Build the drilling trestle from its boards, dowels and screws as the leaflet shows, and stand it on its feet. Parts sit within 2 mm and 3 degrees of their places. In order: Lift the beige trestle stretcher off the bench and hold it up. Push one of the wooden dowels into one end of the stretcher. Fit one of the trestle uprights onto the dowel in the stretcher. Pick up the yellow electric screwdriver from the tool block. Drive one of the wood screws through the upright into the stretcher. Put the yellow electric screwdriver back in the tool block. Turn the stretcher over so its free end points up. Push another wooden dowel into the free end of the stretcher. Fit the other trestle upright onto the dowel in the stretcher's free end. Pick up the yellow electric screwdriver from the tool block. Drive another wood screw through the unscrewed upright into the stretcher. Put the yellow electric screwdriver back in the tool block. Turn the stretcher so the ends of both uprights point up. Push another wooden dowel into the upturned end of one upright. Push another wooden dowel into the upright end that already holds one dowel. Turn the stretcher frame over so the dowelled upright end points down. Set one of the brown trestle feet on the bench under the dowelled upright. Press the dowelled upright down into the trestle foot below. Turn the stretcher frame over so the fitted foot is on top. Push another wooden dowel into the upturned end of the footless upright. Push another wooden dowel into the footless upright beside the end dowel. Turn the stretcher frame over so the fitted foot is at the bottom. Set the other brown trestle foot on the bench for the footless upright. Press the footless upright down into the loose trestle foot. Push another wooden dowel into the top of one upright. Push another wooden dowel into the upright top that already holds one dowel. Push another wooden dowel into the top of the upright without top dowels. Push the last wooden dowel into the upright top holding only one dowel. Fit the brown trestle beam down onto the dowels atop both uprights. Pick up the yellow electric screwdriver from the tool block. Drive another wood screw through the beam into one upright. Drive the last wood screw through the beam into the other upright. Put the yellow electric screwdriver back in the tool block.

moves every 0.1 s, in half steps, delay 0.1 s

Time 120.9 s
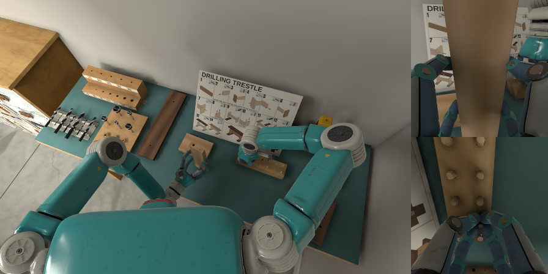C564 R527745338500600501408500462005t500491625i510500625m500510625r491500624e580649310 L478725331558500581557429459079t500547623i545500623m500455623r453500623e411670317

Rt500513493i485500491m500483491r514500491 Li440498461m504560461r558497468
Rt500520487i473500481m500473481r524500481 Li440497461m504560461r558497468
Rt500519488m500474482 Li440497461m504560461r558497468
R500498497t500517490i475500483r521500485 Li440497461m504560461r558497468
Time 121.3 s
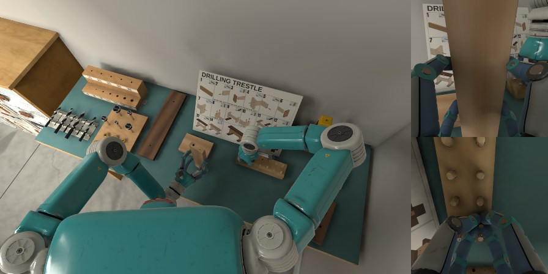C564 R528745338500600501408500462002t500494623i510500624m500509624r494500623e580649310 L478725331558500581557429459079t500547623i545500623m500455623r453500623e411670317

Rr519500486 Li440497461m504560461r558497468
R500496497 Li440497461m504560461r558497468
R500492497 Lt500456483i440497461m504560461r558497469
R500486497e499488501 Li440497461m504560461r558497469
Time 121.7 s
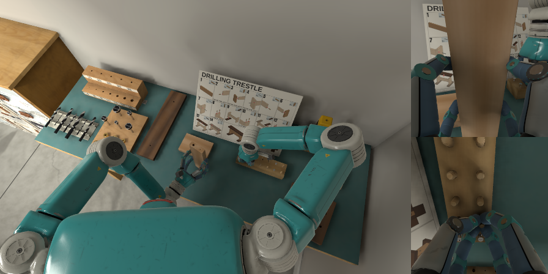C564 R528745338500600501408500462001t500494623i509500624m500509624r494500622e580649310 L478725332558500581557429459079t500547623i545500623m500455623r453500623e411670317

R500472500 Li440497461m504560461r558497469
R500460500 Li440497461m504560461r558497469
R499450499 Li440497461m504560461r558497469
R497442497500498500500 Li440497461m504560461r558497469
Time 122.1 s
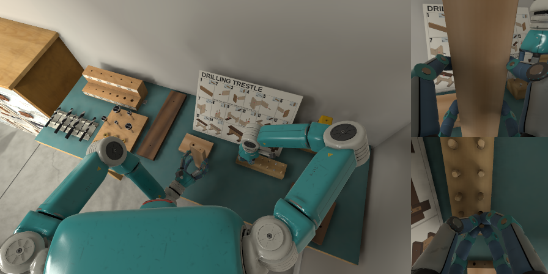C564 R528739338500600501408500462001t500494624i509500624m500509624r494500622e581644309 L478725332558500581557429459079t500547623i545500623m500455623r453500623e411670317

R491448498499490499500 Li440497461m504560461r558497469
R481458497500480500500i474501482m501475482 Li440497461m504560461r558497469
R476462497500474500500m502474482r519501486 Li440497461m504560461r558497469
R476460497500474500500i474501482m502474482r519501486 Li440497461m505560461r557497469
